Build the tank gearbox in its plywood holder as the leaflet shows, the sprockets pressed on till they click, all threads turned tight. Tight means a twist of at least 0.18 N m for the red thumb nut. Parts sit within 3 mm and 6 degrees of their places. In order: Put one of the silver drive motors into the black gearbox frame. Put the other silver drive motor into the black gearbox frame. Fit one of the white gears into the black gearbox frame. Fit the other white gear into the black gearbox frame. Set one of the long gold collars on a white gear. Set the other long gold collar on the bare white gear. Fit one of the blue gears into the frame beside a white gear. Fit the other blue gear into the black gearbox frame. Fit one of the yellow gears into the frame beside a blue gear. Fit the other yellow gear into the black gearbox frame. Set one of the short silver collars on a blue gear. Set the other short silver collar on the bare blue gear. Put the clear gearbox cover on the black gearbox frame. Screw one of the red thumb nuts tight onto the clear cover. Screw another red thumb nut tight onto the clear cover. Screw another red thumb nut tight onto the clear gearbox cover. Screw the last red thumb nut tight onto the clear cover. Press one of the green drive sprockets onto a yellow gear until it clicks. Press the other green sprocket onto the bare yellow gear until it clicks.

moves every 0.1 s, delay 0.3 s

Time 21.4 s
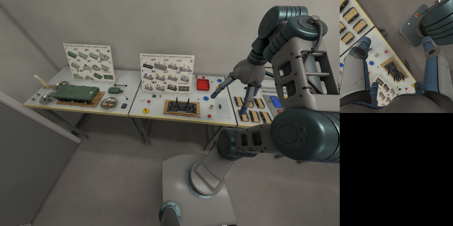C555 R573591340500600500400500492160t500407658i593500658m500593658r407500658e569549272

hold
R500497500
R500490500e500491500
R500482500e500482500
R500478500e500477500
R500479500e500478500
R500483500e500481499
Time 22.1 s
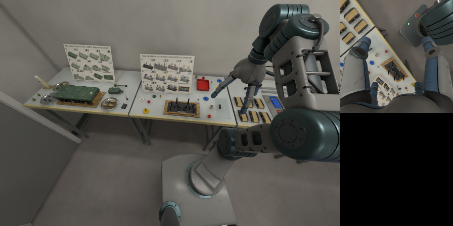C555 R573591340500600500400500492160t500407658i593500658m500593658r407500658e569549272

R500491500e500489499
hold
hold
hold
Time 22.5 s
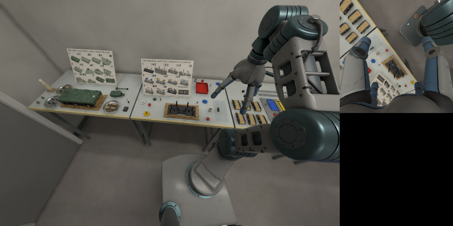C555 R573591340500600500400500492160t500407658i593500658m500593658r407500658e569549272

hold
hold
B507500500
B519500500
B533500500
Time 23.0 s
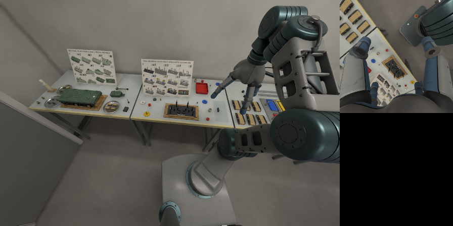C555 R573591340500600500400500492160t500407658i593500658m500593658r407500658e569549272

B545500500
B554500500
B558500500
B559500500
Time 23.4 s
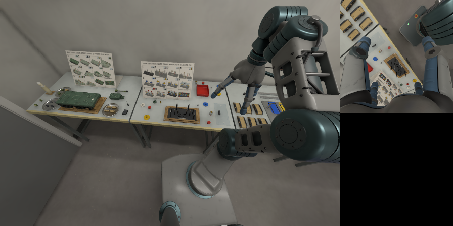C555 R573591340500600500400500492160t500407658i593500658m500593658r407500658e569549272

B555500500
B548500500
B537500500
B524500500
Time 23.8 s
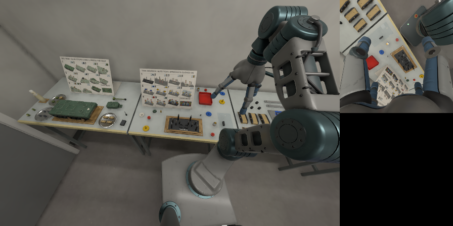C555 R573591340500600500400500492160t500407658i593500658m500593658r407500658e569549268

hold
hold
hold
hold
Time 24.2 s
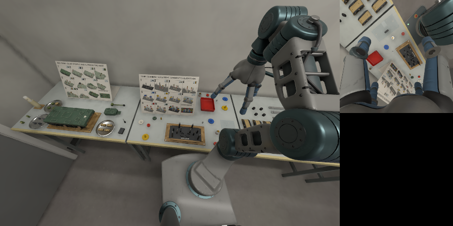C555 R573591340500600500400500492160t500407658i593500658m500593658r407500658e569549271

hold
hold
hold
hold
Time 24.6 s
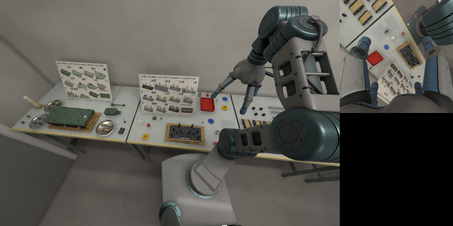C555 R573591340500600500400500492160t500407658i593500658m500593658r407500658e569549272

hold
Ri505500498r495500498
Ri515500493r485500493
Ri525500485r475500485
hold
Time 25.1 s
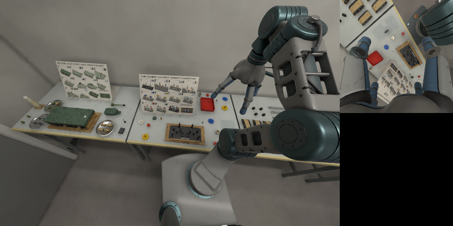C555 R573591340500600500400500492160t500407658i593500658m500593658r407500658e569549272

Ri514500490r486500490
Ri511500491r489500491
Ri507500494r493500494
hold
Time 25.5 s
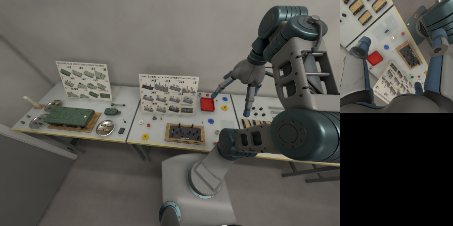C555 R573591340500600500400500492160t500407658i617500644m500593658r383500644e569549272

R500501500t500506500m500494500
R501508500t500512500m500488500
R503518500t500511500
R505531499500501500500t500511499m500489499
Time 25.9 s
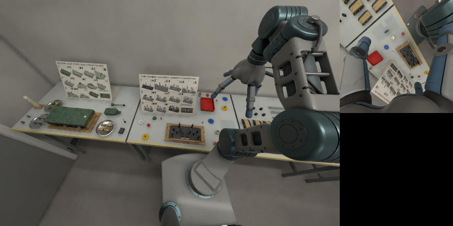C555 R573591340500600500400500492160t500408658i624500638m500592658r376500638e569549272

R507541499t500511500m500489500
R508548499500501500500t500511500m500489500
R509552499500502500500t500512500m500488500
R510554498501503500500t500511500m500489500
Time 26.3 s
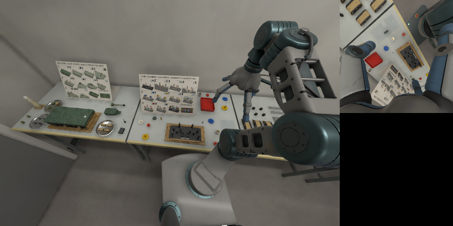C555 R575603340500600500400500493135t500424657i624500638m500578658r376500638e569550269

R509554498501503500500t500511500m500489500
R509554499501504500500t500512500m500489500
R509554499500504500500t500512500m500489500e506494515
R509554499500504499500t500512500m500489500e513492521
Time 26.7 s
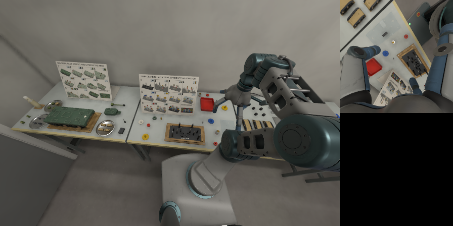C555 R578626339500600500400500496108t500438658i624500638m500565658r376500638e569549269

R509554499501504499500t500512500m500488500e517493527
R509554499501504500500t500512500m500488500e518495533
R509552499501504500500t500512500m500487500e518500537
R507545500t500513500m500487500e516504534
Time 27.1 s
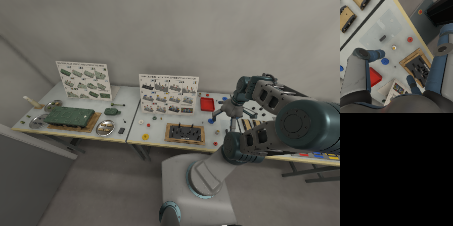C555 R582649339500600499400500502081t500452658i624500638m500552658r376500638e574546278

R505535500t500513500m500487500e512507528
R503525500501501500500t500506500m500487500e507506519
R501517500t500506500m500492500e504505513
R500508500m500494500
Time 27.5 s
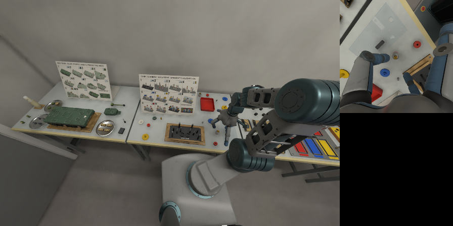C555 R585668339500600499400500506050t500468658i624500638m500537658r376500638e580547293

R500502500t500505499m500494498
Rt500513495i495500504m500481492r505500504
Rt500500499i501500500m500498500r499500500
Rt500497501
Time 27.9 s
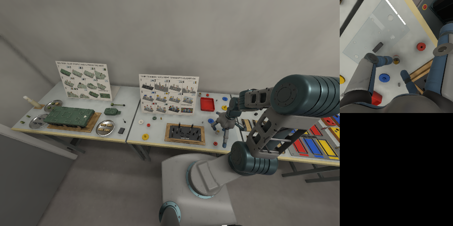C555 R585672339500600500400500507035t500474658i624500638m500528658r376500638e581549296

R500504500i502500498r498500498
R500511500
R500517500e504508512
R500518501e505511511
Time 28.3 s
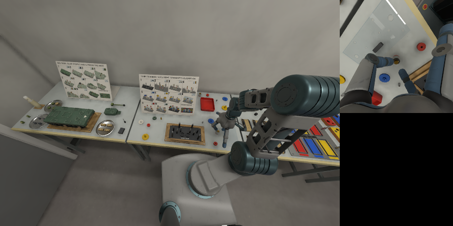C555 R585673339500600500400500507030t500475657i624500638m500524657r376500638e581549297

R500516500e504510509
R500512500e502506509
R500508500t500505500m500495500e501504506
Re501503501
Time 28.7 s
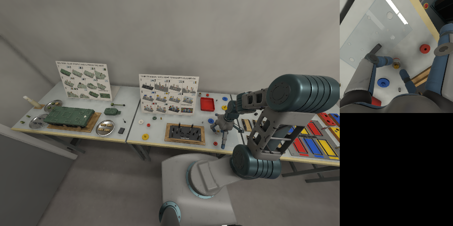C555 R585679339500600500400500507032t500474657i624500638m500525658r376500638e582552301

Rt500505500m500495500
Rt500505500m500495500
Rt500505500m500495500
Rt500501499m500497499
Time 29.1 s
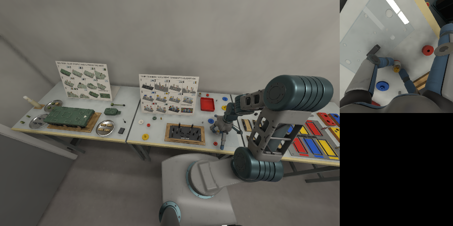C555 R585682339500600500400500507023t500479657i624500638m500521658r376500638e583554303

Rt500504497i498500502m500493496r502500502
Rt500507496i496500504m500488493r504500504
R498496500t500508496i493500506m500487493r507500506
R495489500i493500505m500488494r507500505e497496489
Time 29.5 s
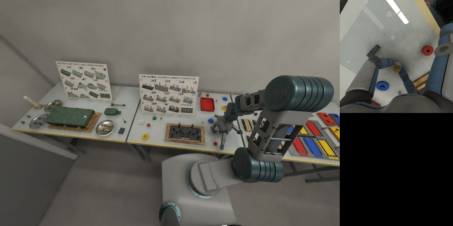C555 R585682339500600500400500507021t500480657i624500638m500520658r376500638e583554303

R486483499500504499500i493500505r507500505e493495481
R474478497500512500500i493500505r507500505e489491478
R461476496500519500500i493500505r507500505e486491478
R453475496500525500500i493500505r507500505e486492477
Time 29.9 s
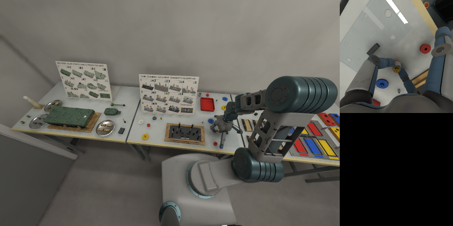C555 R583678338500600500400500509019t500481657i616500644m500519657r384500644e581553298

R450474494500528500500i493500505r507500505e487495478
R449474494500529501500i493500504r507500504
R448474494499529501500i492500504r508500504
R448474495499529501500i492500504r508500504
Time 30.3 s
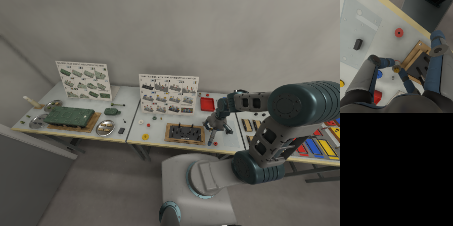C555 R565668336501600501409501541019t500481657i608500650m500519657r392500650e576549289

R448481495499527501500
R449491495500525501500
R459510496500519501500
R476531498
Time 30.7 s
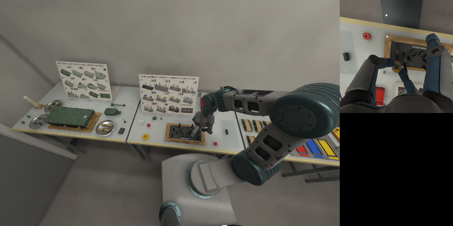C555 R546659334501600500430500571019t500481657i601500654m500519657r400500654e574548285

R492540499
R499534500
R501523500
R501515500
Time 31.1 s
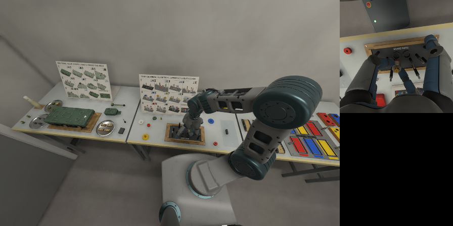C555 R532667332501600500447500584019t500481657i599500655m500519657r402500655e564550294

R501509500
R500506500
R500503500
hold
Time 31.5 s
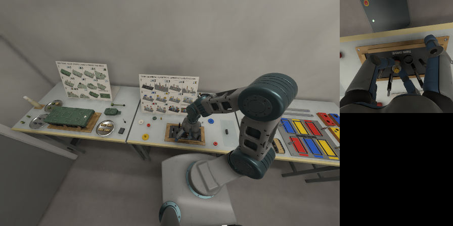C555 R532675332500600500446500584019t500481657i598500655m500519657r402500655e560552299

hold
R500500500
R501501500
R501502499
R501503499
R501504500
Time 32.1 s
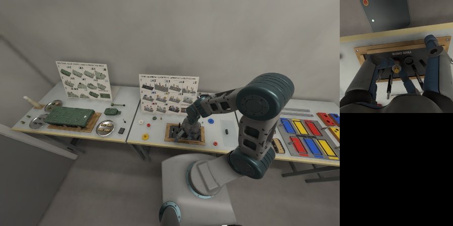C555 R532676332500600500446500584019t500481657i598500655m500519657r402500655e560553300

R501505500
R500505500
R499505500
R500505500
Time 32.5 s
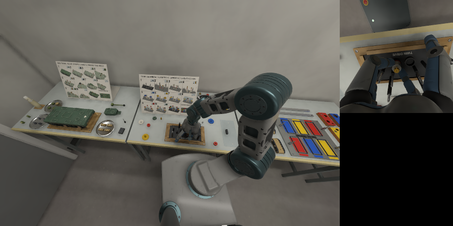C555 R532678332500600500446500584019t500481657i598500655m500519657r402500655e559553300

R500504500
hold
R500500500
hold
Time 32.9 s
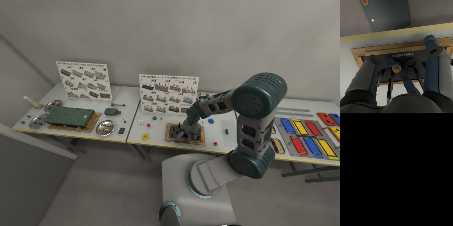C555 R532680332500600500446500584019t500481657i598500655m500519657r402500655e558554302

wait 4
Rt500506498i499500501m500491496r501500501
Rt500502499i499500500m500496498r501500500
R500500500t500499500i500500499m500501500r500500499
Rt500497500i501500500m500503500r499500500
Ri501500500r499500500
hold
Ri506500497m500501500r494500497
Rt500499500i515500491m500501500r485500491
Ri517500490m500501500r483500490
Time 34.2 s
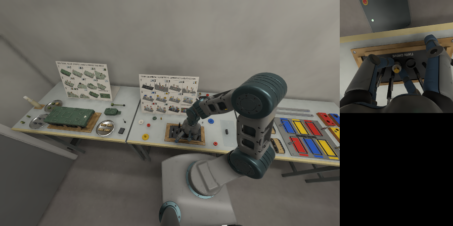C555 R532679332500600500446500584025t500478657i599500655m500522657r401500655e558554302

Ri516500489r484500489
Ri512500490m500501500r488500490
Ri508500493r492500493
R500496500i505500495r495500495
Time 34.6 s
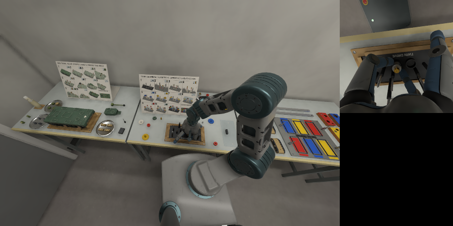C555 R532679332500600500446500584027t500477657i615500646m500523657r385500646e558554302

R500487500i503500497r497500497
R500474500
R500460500
R501451500
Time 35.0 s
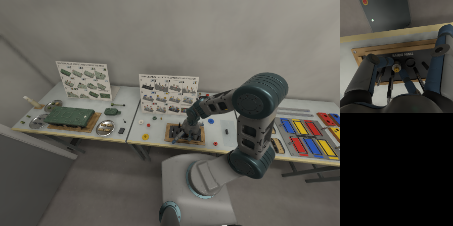C555 R532677332500600500446500584027t500477657i623500639m500523657r377500639e560553300

R502445501
R509447507499501499500
R522455516499503499500
R536469525499504499500t500498500m500502500
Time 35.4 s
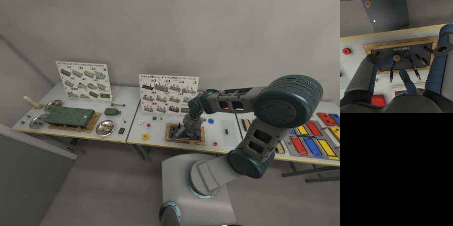C555 R533658332499600501446499584027t500477657i624500638m500523657r376500638e569548289

R545483530500505500500
R549493533500506500500
R549496534500506499500
R549497534500506499500
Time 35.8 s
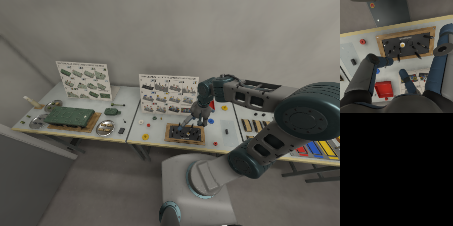C555 R546644341500600500451500587030t500476657i624500638m500525657r376500638e575546284

R549497534500506499500
R549497535501506499500
R548496536501505499500
R543496540501505499500e510513531
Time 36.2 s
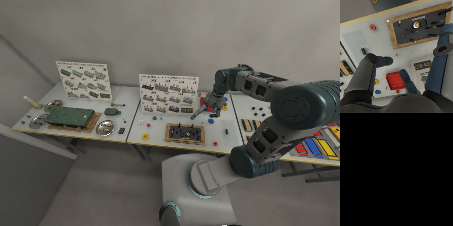C555 R566642356500600499458500591031t500475657i624500638m500525657r376500638e577548291

R534496546
R524497552501502499500
R513497558
R506497560
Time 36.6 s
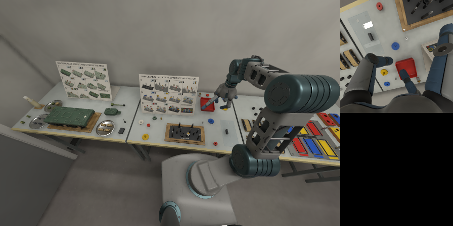C555 R584640372500600500464500593031t500475657i624500638m500525657r376500638e581553304

R503497560
R502497561
R502497562
R497497559
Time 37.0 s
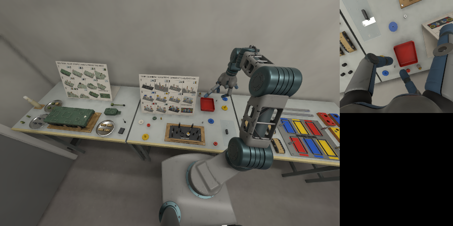C555 R588639393500600500465500594031t500475657i624500638m500525657r376500638e581558320

R488497553
R475498546
R458501534
R450510522
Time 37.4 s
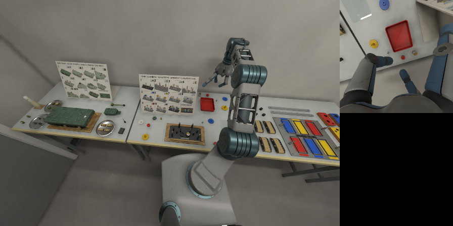C555 R587637420500600500465500594031t500475657i624500638m500525657r376500638e576575349

R459528512
R474545506500500500500
R489555503
R496556501
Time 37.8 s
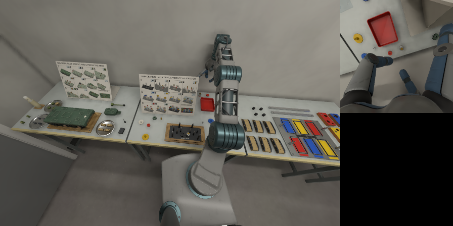C555 R571642430501600500465500594031t500475657i624500638m500525657r376500638e564582359

R499549500
R500539500
R500527500
R500517500
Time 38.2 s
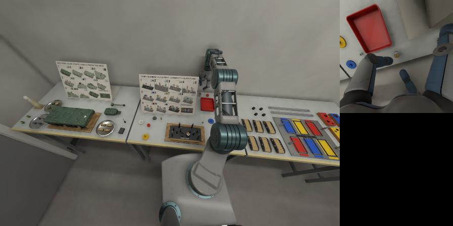C555 R567664431500600499465501594031t500475657i624500638m500525657r376500638e564588360

R500508500
hold
hold
hold
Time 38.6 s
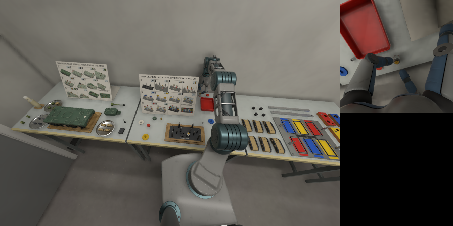C555 R567672431500600500465500594031t500475657i624500638m500525657r376500638e565590361

R500507501
R500515501
R500519501
R500517500
R500514500
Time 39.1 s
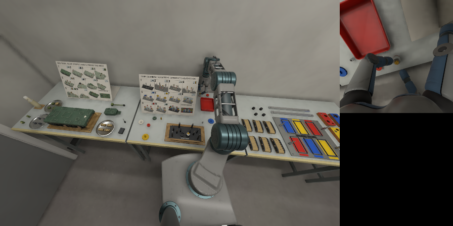C555 R567674431500600500465500594031t500475657i624500638m500525657r376500638e565592362

R500511500t500504500m500496500
hold
R500502500t500504500m500496500
Rt500504500m500496500
